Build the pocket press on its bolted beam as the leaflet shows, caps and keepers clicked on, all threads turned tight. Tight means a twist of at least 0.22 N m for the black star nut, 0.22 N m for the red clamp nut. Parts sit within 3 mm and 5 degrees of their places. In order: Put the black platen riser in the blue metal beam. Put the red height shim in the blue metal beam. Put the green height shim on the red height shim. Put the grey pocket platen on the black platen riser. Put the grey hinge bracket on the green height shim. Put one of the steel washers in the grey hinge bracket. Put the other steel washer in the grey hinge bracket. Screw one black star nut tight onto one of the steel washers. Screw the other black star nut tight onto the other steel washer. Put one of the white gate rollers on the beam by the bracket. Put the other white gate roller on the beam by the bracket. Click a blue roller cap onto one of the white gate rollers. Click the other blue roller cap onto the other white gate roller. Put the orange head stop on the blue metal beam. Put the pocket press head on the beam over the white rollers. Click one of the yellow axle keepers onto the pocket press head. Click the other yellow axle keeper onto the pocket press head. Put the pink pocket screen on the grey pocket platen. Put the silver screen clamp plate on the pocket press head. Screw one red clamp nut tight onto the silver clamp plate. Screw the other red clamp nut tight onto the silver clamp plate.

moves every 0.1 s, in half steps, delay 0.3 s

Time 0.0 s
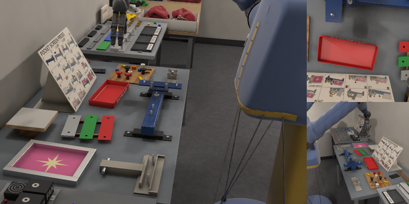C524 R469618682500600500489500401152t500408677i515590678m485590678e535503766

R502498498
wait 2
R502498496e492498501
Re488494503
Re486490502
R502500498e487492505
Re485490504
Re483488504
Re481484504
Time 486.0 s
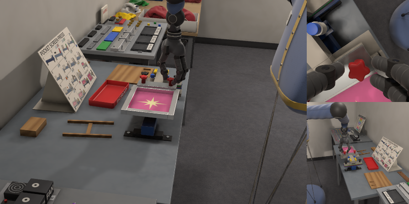C524 R526656661501600500571500429039t500468677i515530678m485530678e566529750

R493430525500486500500m500519500
R484424551500470500500
R476424574500454500500
R470428589500446500500e579486537
R470432589502446500500e573480532
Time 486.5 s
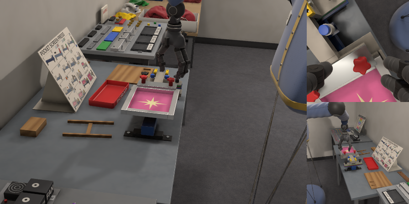C524 R525646663500600500574500433082t500447677i515551679m485551679e572523752

R474440578502452502500e560468519
R479448564502460502500e547470511
R485462547502470500500e531482507
R491474529502480500500
R495488513502490500500
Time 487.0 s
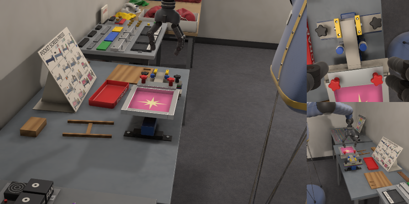C524 R518629685500600499596500471089t500443677i515555678m485555679e590517760

R500494504
hold
hold
hold
R501484494
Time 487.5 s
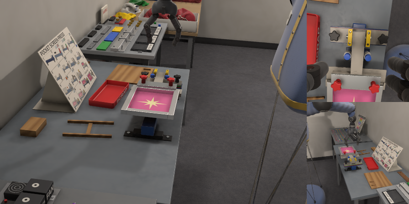C524 R515623693500600499599500487089t500443677i515555678m485555679e595514761

R495476487500504500500
R481488472500522500500
R465512454500544500500
R452532441500556500500e425496466
R447544434500562500500e416500459
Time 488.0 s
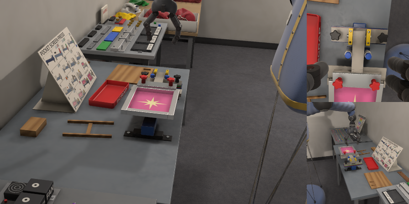C524 R514620691500600499599500484089t500443677i515555678m485555679e595513761

R447548432500562500500e414508457
R447546432500562502500e418518457
R449546432500564502500e422520457
R449546432500564502500
R447546432500564502500
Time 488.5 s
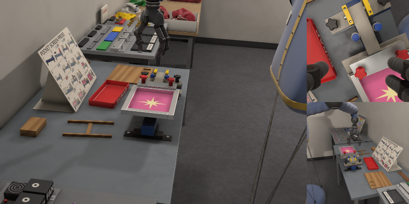C524 R501631676501600500577500437089t500443677i515555678m485555679e574512751

R445548432498562502500
R447548432498562502500
R447546434500562502500e431536446
R450542438500558502500e437536447
R456538445500552502500e449534454
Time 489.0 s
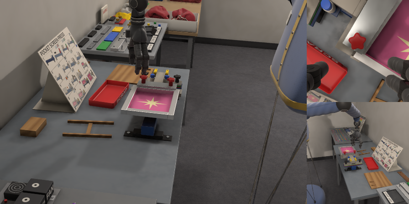C524 R486644659501600500530500405089t500443677i515555678m485555679e552518737

R474534463500534502500
R488526481500516502500
R499512494500506502500
hold
R502498498
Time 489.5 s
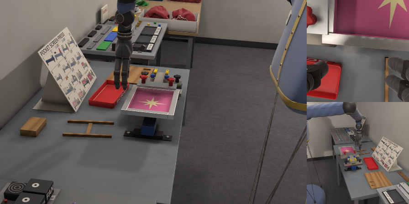C524 R475655646501600501488501401089t500443677i515555678m485555679e537526724

hold
hold
hold
R502510500
R502522500
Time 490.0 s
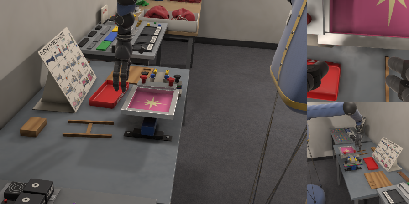C524 R475656646500600500486500401089t500443677i515555678m485555679e536528724

R502532500
R500534500
R502532500
R504524500
R506512499
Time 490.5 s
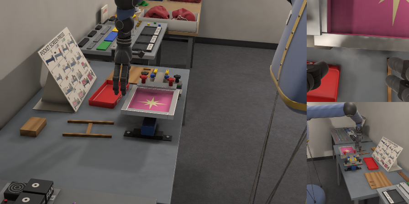C524 R475662646500600500486500401089t500443677i515555678m485555679e536531723

hold
R506498497e500500500
R506498497e500498500
hold
R504496496
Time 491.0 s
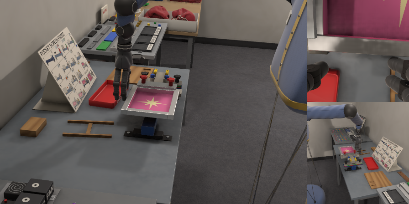C524 R476667646500600500486500401089t500443677i515555678m485555679e535534723

R504496498
R504496498
hold
hold
hold
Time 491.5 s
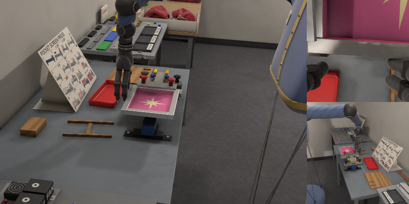C524 R477667646500600500486500401089t500443677i515555678m485555679e535534724

R504498496
R506498497i500501500
Ri500501499
hold
R498496498
R492496499
hold
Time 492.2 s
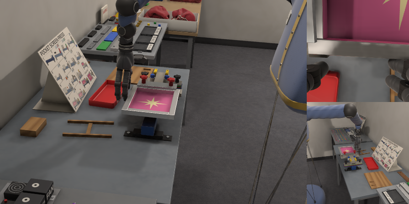C524 R477667646500600500486500401090t500443677i515555678m485555679e535534724

hold
Ri500500501
hold
R502494498
R502482498i500499500
R504466500500498500500
R511448509500490500500
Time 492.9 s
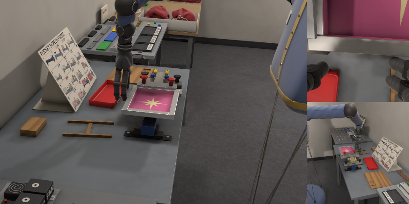C524 R476667646500600500486500401090t500443677i515556678m485555679e535534723

R522434522500480500500e531464528
R538434538500462500500e546454539
R549440554500444500500
R556448562500436498500
R557452567502434498500
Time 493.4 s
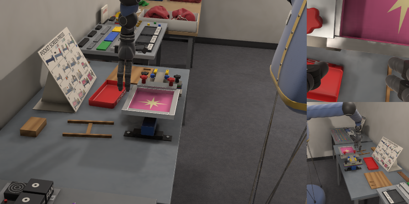C524 R479656650499600500497500400090t500443677i515555678m485555679e539528727

R557452567502434498500e573472554
R557450565500434498500e579474555
R559450565500434498500e583478553
R559450565502436500500e585484551
R559450567502436500500e587490550
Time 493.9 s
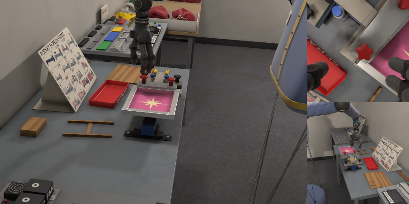C524 R493643667500600500552500415090t500443677i515555678m485555679e557518741

R557450565502436498500e587494548
R554454562502438498500e582500541
R548458555502444498500e578504539
R540466542502458498500e560504527
R527476527502472498500e538504516
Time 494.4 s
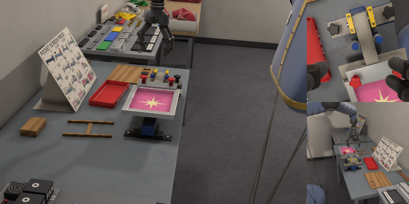C524 R508630684499600500591500459090t500443677i515555678m485555679e581514755

R513488511502486498500
hold
R500498498500500500500
R500496498500500500500
hold
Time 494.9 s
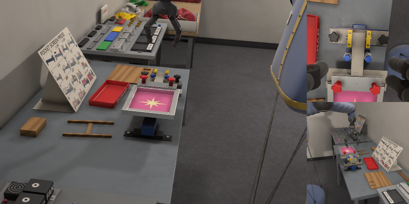C524 R515624693500600500599500486090t500443677i515555678m485555679e595514761

hold
hold
hold
hold
hold
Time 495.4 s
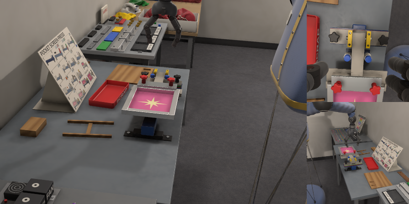C524 R515624693500600500599500486090t500443677i515555678m485555679e595514761

hold
hold
hold
hold
hold
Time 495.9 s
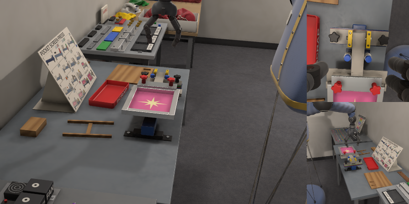C524 R515624693500600500599500486090t500443677i515555678m485555679e594514761

done
